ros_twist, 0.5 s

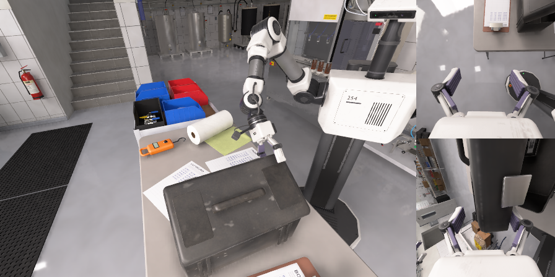R 606 -285 251, 49 55 -68, -45 -51 -73, 85. L 587 229 472, 46 -34 -82, -71 -70 -10, 96. Camera 1122 -226 683, -72 -42 -56, -47 88 -6

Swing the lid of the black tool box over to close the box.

right_twist: {linear: {x: -0.036, y: -0.041, z: -0.119}, angular: {x: 0.11, y: -0.09, z: 0.00}}
right_gripper: {position: 0.086}
left_twist: {linear: {x: 0.001, y: -0.001, z: 0.000}, angular: {x: 0.00, y: 0.00, z: 0.00}}
left_gripper: {position: 0.096}
